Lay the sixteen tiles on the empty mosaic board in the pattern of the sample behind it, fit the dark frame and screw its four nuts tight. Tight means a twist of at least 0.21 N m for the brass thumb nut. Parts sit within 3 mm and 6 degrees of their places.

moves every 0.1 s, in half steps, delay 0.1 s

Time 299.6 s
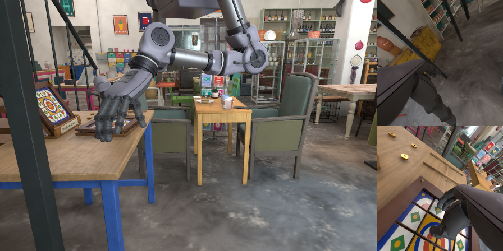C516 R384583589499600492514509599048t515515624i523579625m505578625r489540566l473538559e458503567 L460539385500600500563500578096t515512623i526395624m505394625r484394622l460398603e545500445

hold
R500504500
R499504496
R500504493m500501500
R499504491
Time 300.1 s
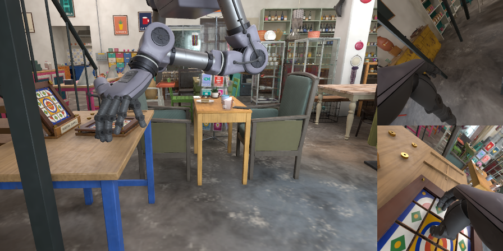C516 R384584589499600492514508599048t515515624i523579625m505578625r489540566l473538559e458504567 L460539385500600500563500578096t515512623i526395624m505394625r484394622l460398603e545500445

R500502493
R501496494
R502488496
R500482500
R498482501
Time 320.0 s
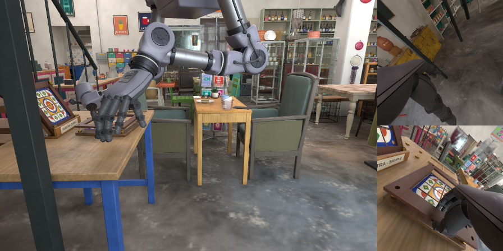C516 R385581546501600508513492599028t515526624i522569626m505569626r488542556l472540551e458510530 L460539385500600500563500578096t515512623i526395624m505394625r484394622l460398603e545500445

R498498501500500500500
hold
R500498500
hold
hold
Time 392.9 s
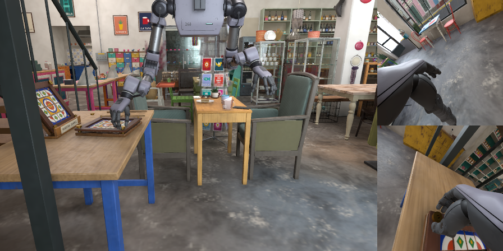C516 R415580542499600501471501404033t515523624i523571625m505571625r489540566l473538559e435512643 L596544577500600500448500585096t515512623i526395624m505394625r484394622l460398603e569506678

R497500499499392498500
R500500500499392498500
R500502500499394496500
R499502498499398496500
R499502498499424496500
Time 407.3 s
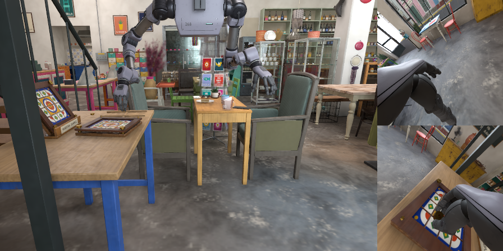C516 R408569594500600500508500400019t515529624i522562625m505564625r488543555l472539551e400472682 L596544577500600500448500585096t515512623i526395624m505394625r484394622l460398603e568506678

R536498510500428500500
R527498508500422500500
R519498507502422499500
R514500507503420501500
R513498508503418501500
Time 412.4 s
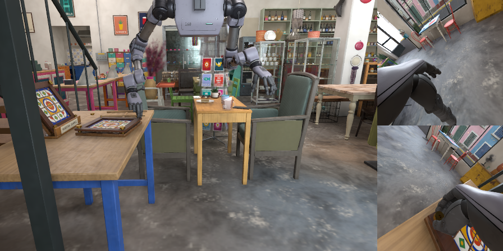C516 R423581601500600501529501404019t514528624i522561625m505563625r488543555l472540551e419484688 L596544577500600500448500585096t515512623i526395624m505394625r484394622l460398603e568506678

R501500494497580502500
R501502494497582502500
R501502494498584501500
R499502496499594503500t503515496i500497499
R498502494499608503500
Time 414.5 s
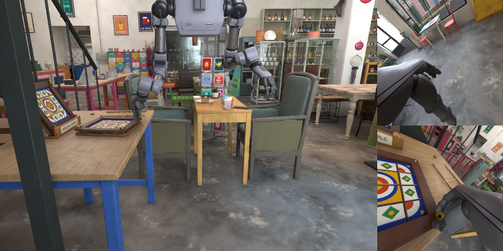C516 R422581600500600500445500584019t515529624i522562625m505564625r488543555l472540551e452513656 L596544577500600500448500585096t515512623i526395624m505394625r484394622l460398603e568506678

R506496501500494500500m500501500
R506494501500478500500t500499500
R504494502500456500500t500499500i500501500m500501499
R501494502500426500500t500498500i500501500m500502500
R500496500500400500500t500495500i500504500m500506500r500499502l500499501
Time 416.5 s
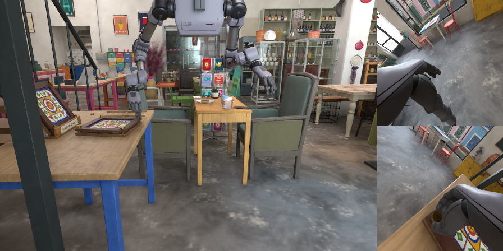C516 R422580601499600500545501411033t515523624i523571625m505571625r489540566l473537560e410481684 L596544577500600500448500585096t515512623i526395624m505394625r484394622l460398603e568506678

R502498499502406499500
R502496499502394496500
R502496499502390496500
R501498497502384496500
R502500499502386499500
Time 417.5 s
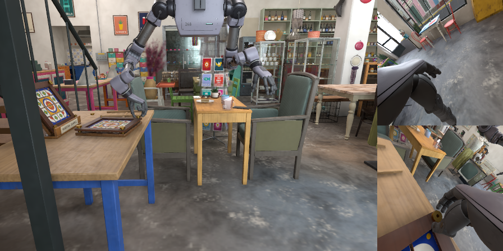C516 R423581601501600500586500551033t515523624i523571625m505571625r489540566l473537560e409497656 L596544577500600500448500585096t515512623i526395624m505394625r484394622l460398603e568506678

R498500501
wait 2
Rt500502500i500499500m500498500
Rt500505500i500496500m500495500
Rm500495500
Rt500504500i500495500m500495500
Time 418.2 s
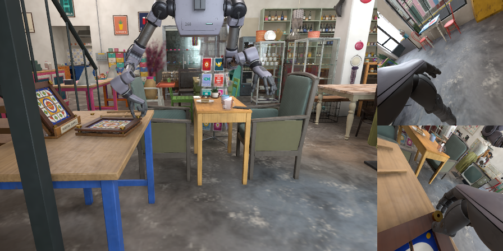C516 R422581601500600500585500553028t515526624i522569625m505568626r489540566l473537560e410498656 L596544577500600500448500585096t515512623i526395624m505394625r484394622l460398603e568506678

Rt500499500i500495500m500495500
Rt500499500i500495500m500495500
Rt500501500i500499500m500499500
Rt500508498i500499499m500498498r500500499l500500499
Rt501514497i500497499m500496498r500500497l500500497
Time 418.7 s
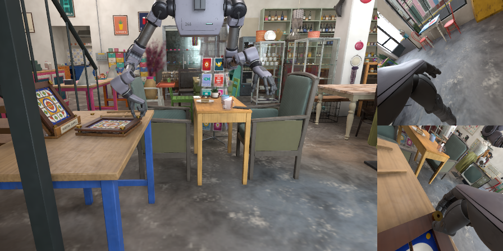C516 R423581601500600500585500553023t515526625i522565625m505564626r489540566l473537560e410498656 L596544577500600500448500585096t515512623i526395624m505394625r484394622l460398603e568506678

Rt501516496i500494498m500493497
R502500499500504500500t501514496r500500497
R503500501500520500500i499493498m500492497r500500497l500500498
R503500501500544500500l500500498
R503500501500574500500r500500497l500500498
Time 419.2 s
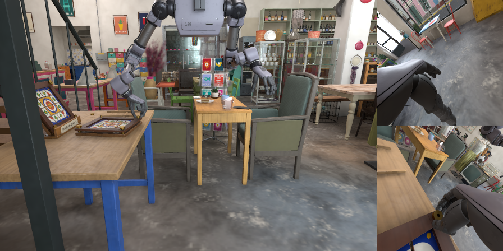C516 R422581601500600500590500544020t515529624i522564625m505563625r489540562l473537556e407495658 L595544577500600500448500585096t515512623i526395624m505394625r484394622l460398603e568506678

R503500501498598501500t502514496r500501497l500500498
R503500501497612499500
R502500499497614499500t502515496m500494498r500501497l500501498
R502500499499614498500
R502502499497610499500
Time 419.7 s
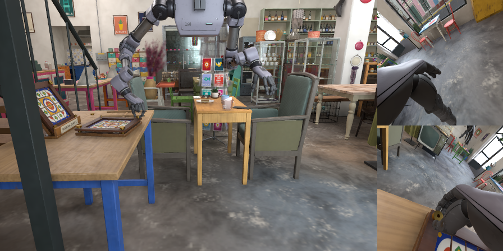C516 R422581601499600501591501458020t515528624i522564625m505563625r488541557l473538553e398479671 L595544577500600500448500585096t515512623i526395624m505394625r484394622l460398603e569506678

R502502499497602499500i500495499r500501499l500501499
R502500499498594501500
R502500499498586501500
R502500499497586502500l500501499
R502500499498580504500
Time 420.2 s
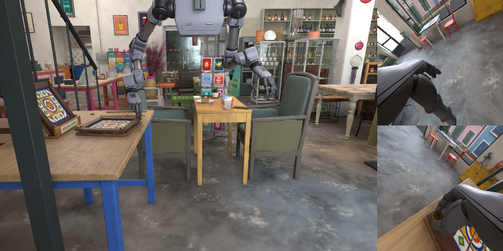C516 R422581601501600501527501404020t514528624i522564625m505563625r488542556l472539552e418484688 L596544577500600500448500585096t515512623i526395624m505394625r484394622l460398603e568506678

R503500498499578503500
R503502498499580503500
R502502499499582503500
R502500499499592503500
R501500497499604503500
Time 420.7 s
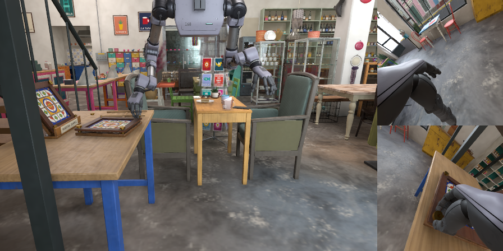C516 R422581601501600501457501410020t514529624i522564625m505563625r488542556l472540551e440492692 L595544577500600500448500585096t515512623i526395624m505394625r484394622l460398603e568506678

R501502497499612503500
R499500498499616503500
R499500498501616502500
R500500500501616502500t504514496r500501500
R500500500503614501500
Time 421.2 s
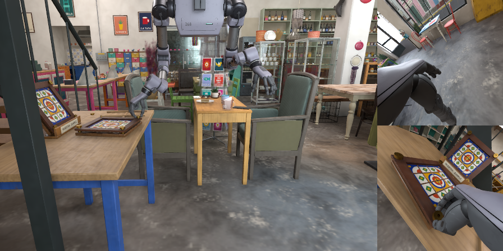C516 R422581601501600499401501486020t514529624i522564625m505563625r488542556l472540551e458504678 L596544577500600500448500585096t515512623i526395624m505394625r484394622l460398603e568506678

R502500499503616501500
R501500497503614501500
R501500497503608501500
R502500499504582499500
R501500497504550499500
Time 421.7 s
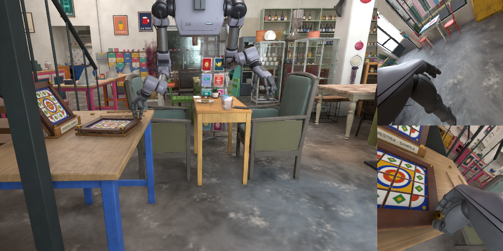C516 R422581601500600498433501574020t516529624i522565625m505563625r488543556l472540551e455513659 L596544577500600500448500585096t515512623i526395624m505394625r484394622l460398603e568506678

R502500499504524499500
hold
hold
R500500500500500500500t501509498i500495499m500495498
Rt500503500i500498500m500498500
R500498500t500499500i500501500m500501500
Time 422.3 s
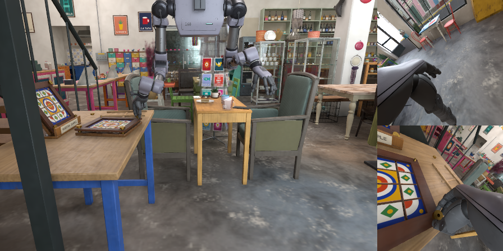C516 R422581601500600500445500584020t516529624i522565625m505563625r488543556l472540551e453513656 L596544577500600500448500585096t515512623i526395624m505394625r484394622l460398603e568506678

R499498498500496500500
R500496500500478500500t500499500i500501500
R500494500500456500500i500501500m500501500
R501494502500428500500t500497500i500503500m500503500
R500496500500404500500t500495500i500504500m500506500r500498503l500499503
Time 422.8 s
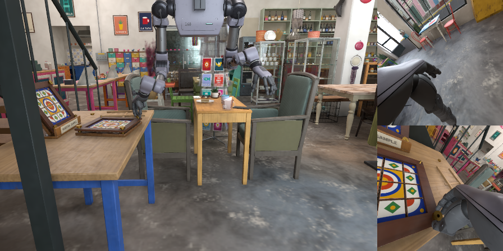C516 R422580601500600500429500570025t516527624i522567626m505566626r488543556l472540551e457512662 L596544577500600500448500585096t515512623i526395624m505394625r484394622l460398603e568506678

R501498502500390500500t500496500r500499505l501498505
R500498500500386500500i500502500r500499505l501498506
R500498500498386501500r500499506l500499505
R500500500497388499500t499500500
R500500500497388499500r500498504l500500502
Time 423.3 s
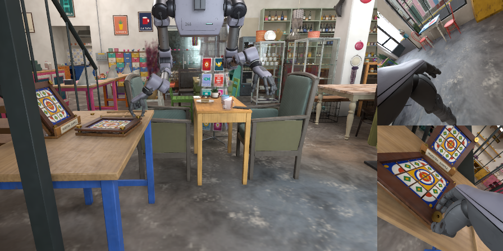C516 R422580600500600501402500481033t516523624i523571626m505571626r489541563l473538558e457502683 L596544577500600500448500585096t515512623i526395624m505394625r484394622l460398603e568506678

R500498500497390499500
R500498500499388498500
R501500502499390498500
R498498501499398498500
R500498500499410498500
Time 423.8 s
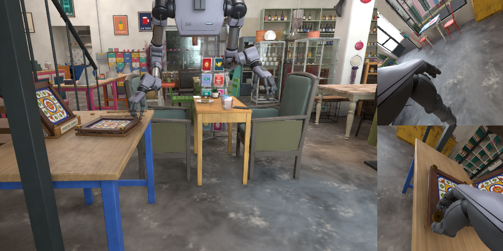C516 R423580601499600501460500408033t515523624i523571626m505571626r489540566l473538559e435490692 L595544577500600500448500585096t515512623i526395624m505394625r484394622l460398603e569506678

R499498498499414498500
R499500498499418498500
R499500498501420497500
R500500500501418497500
R500498500502412499500
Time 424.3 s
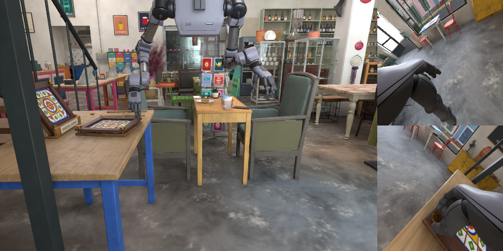C516 R423580601499600500533500406033t515523624i523571626m505571626r489540566l473538559e412481686 L596544577500600500448500585096t515512623i526395624m505394625r484394622l460398603e568506678

R500498500502410499500
R502498499501400497500
R502498499502392496500
R502498499503388498500
R502498499503388498500
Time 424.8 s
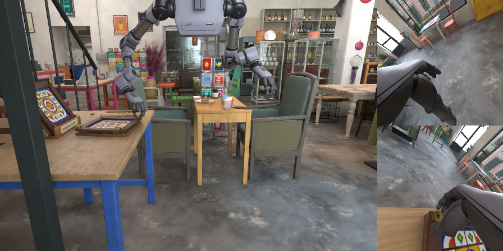C516 R422580601499600499593501463033t515523624i523571626m505571626r489540566l473538559e397481668 L595544577500600500448500585096t515512623i526395624m505394625r484394622l460398603e568506678

R500502500503392498500
R497504499503402498500
R500504500504432499500
R500504500503464501500
R498504501503484501500
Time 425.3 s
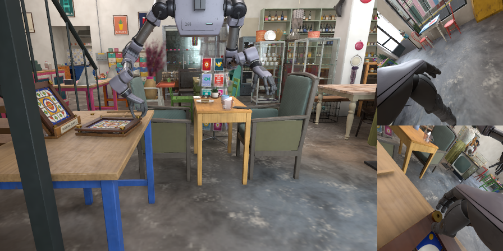C516 R423581601500600499592500539033t515523624i523571626m505571626r489540566l473538559e407495658 L596544577500600500448500585096t515512623i526395624m505394625r484394622l460398603e568506678

hold
hold
hold
Rt500502500i500498500m500497500
Rt500505500i499494500m500494500
Rt500505500
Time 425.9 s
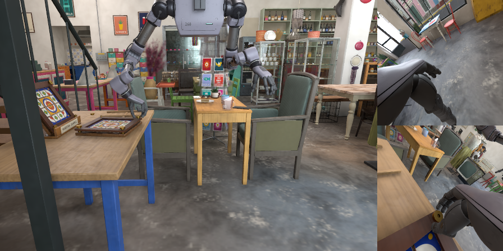C516 R422581601500600500590500543031t515523624i523570626m505570626r489540566l473538559e408496657 L596544577500600500448500585096t515512623i526395624m505394625r484394622l460398603e568506678

Rt500505500i499494500m500494500
Rt500505500i499494500m500494500
Rt500499500i500499500m500494500
Rt500503499i500497499m500498499
Rt501509498i500495498m500497498r500501499l500500499
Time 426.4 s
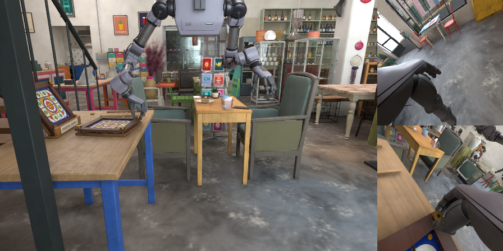C516 R423581601500600500590500543022t515526625i522564626m505563626r489540566l473538559e408496657 L596544577500600500448500585096t515512623i526395624m505394625r484394622l460398603e568506678

Rt501513497i499493498m500496497r500500497l500500497
hold
R500500500500504500500m500495498r500500497
R500500500500520500500r500500497l500500498
R500500500498542501500l500500498
R500500500498572501500i499493498r500500497l500500498
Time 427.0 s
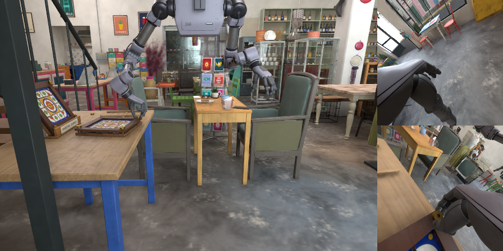C516 R423581601500600500594500535020t514528624i522564626m505562625r489540561l473538556e405493659 L596544577500600500448500585096t515512623i526395624m505394625r484394622l460398603e568506678

R502500499500596500500i499492498r500501497l500501498
R500500500499610498500t503513497l500501498
R500500500497610499500t504515496i499491497m500495498r500501498l500501498
R500500500497608499500r500501498l500501498
R501500502498606501500
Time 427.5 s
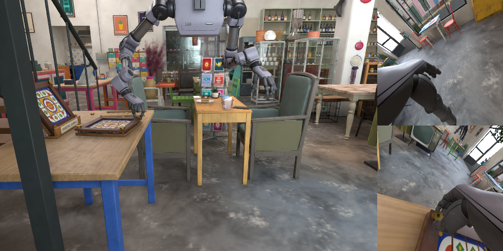C516 R422581600499600501587501451019t514528624i522564626m505561625r488541557l473539552e399479672 L595544577500600500448500585096t515512623i526395624m505394625r484394622l460398603e569506678

R501500502498598501500r500501499l500501499
R503500501497590499500r500501499l500501499
R502500499497584499500
R502500499498584501500
R504500499499582503500
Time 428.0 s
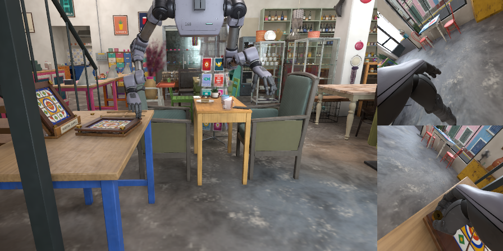C516 R422582601501600501524501403019t514528624i522564625m505561625r488543556l472540551e420485688 L595544577500600500448500585096t515512623i526395624m505394625r484394622l460398603e568506678

R504500499499584503500
R503500498499586503500
R503500498497588502500
R503500498497596502500
R503500498499608503500
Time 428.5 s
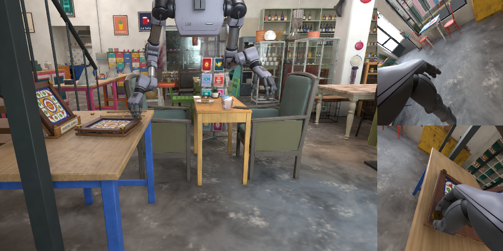C516 R422582601501600500451501413019t514529624i522564625m505561625r488543555l472540551e441493691 L595544577500600500448500585096t515512623i526395624m505394625r484394622l460398603e568506678

R501500497501612502500
R501500497501616502500
R501498497499612503500
R501498497501614502500
R501500497501614502500
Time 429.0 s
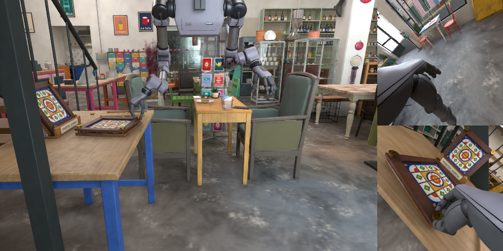C516 R422582601501600499400501492019t514529624i522564625m505561625r488543555l472540551e459505677 L596544577500600500448500585096t515512623i526395624m505394625r484394622l460398603e568506678

R501500497501614502500
R501498497503608501500
R499498496503602501500
R499498496503578501500t505515496m500496499
R499498496503544501500
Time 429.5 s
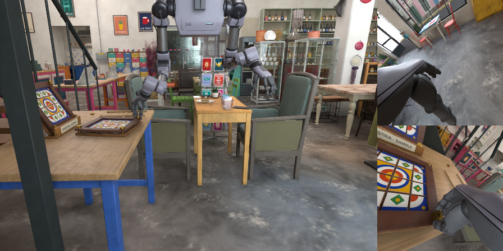C516 R422582601500600499435501576019t514529624i522564625m505561625r488543555l472540551e454513658 L596544577500600500448500585096t515512623i526395624m505394625r484394622l460398603e568506678

R499498496502518499500
R499498496502506499500
hold
hold
Rt502509498i499494499m500497499
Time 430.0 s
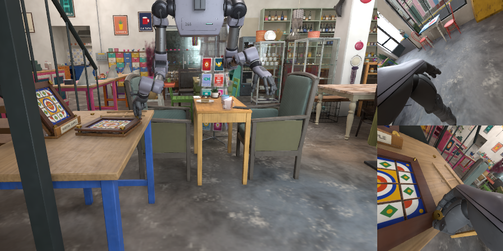C516 R423582601500600500445500584020t514529624i522565626m505562626r488543555l472540551e453513656 L596544577500600500448500585096t515512623i526395624m505394625r484394622l460398603e568506678

Rt500501500i500499500m500499500
Rt500499500i500501500m500501500
R499498498500494500500
R499494498500478500500t501499500m500501500
R499492498500456500500i500501500m500501500
R500492500500428500500t500496500i500504500m500504500
R500496500500402500500t500494500i501506499m500508499r500498504l500499503
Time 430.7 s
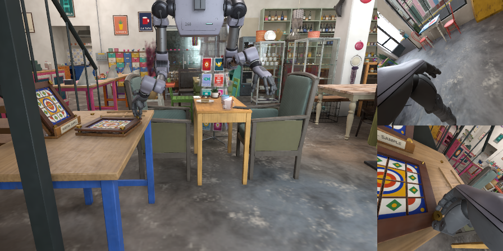C516 R422580601501600500423500564025t515527625i522568626m505566626r488543555l472540551e457512662 L596544577500600500448500585096t515512623i526395624m505394625r484394622l460398603e568506678

R500498500498390501500t500496500i500504500m500507499r500497506l501498505
R499500503498388501500i500501500m500504500r500497507l501498506
R499500503498386501500r500499506l500499505
R500500500500386500500m500499500r500500505l500499504
R500498500497388499500
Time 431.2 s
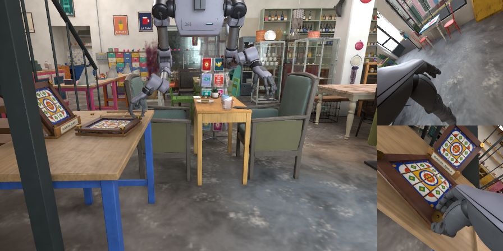C516 R422580600500600501404500471034t515523625i523571626m505572626r489540564l473538558e456502682 L596544577500600500448500585096t515512623i526395624m505394625r484394622l460398603e568506678

R500500500497386499500
R499500503499388498500
R501500502499388498500
R500498500499402498500
R500498500499410498500
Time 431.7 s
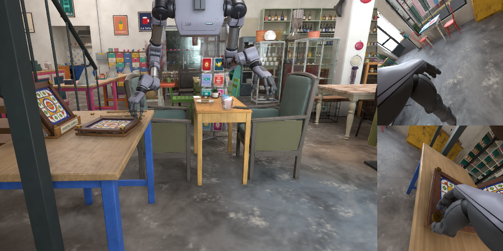C516 R423580601499600501470500405034t515523625i523571626m505571625r489540566l473537559e435489692 L595544577500600500448500585096t515512623i526395624m505394625r484394622l460398603e569506678

R499498498499418498500
R498500501499420498500
R498502501502420499500
R500500500502418499500
R502498499502414499500
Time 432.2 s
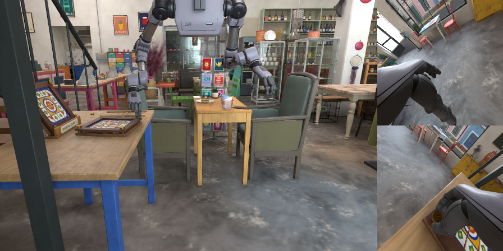C516 R422580601499600500541500409034t515523625i523571626m505571625r489540566l473537559e412482686 L596544577500600500448500585096t515512623i526395624m505394625r484394622l460398603e568506678

R500500500503412498500
R500500500503402498500
R500500500502392496500
R500500500502392496500
R500502500503400498500
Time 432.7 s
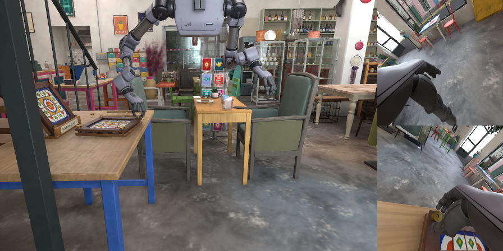C516 R422581601499600499596501472034t515523625i523571626m505571625r489540566l473537559e397481668 L595544577500600500448500585096t515512623i526395624m505394625r484394622l460398603e568506678

R501504502503428498500
R500504500503460498500
R499504503
hold
hold
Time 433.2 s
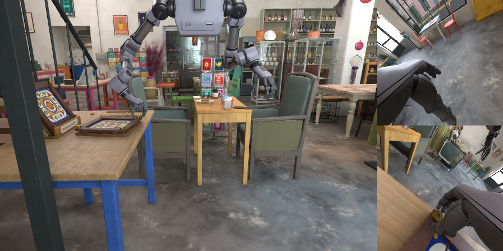C516 R422582601500600499600500508034t515523625i523571626m505571625r489540566l473537559e401488662 L596544577500600500448500585096t515512623i526395624m505394625r484394622l460398603e568506678

hold
Rt500504500i500496500m500497500
Rt500505500i499494500m500495500
Rt500505500i499494500m500495500
Rt500505500i499494500m500495500
Rt500500499i499493500m500495500
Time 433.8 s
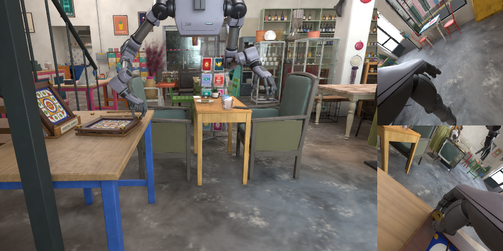C516 R422582601500600500600500507024t515527625i522565626m505566625r489540566l473537559e401488662 L596544577500600500448500585096t515512623i526395624m505394625r484394622l460398603e568506678

R500500500500498500500i500498500m500495500
Ri500499499m500494500
Rt501507499i500495498m500499499
Rt501513498i499492498m500497498r500500498l500501498
Rt501517497i499490498m500495497r500500497l500500497
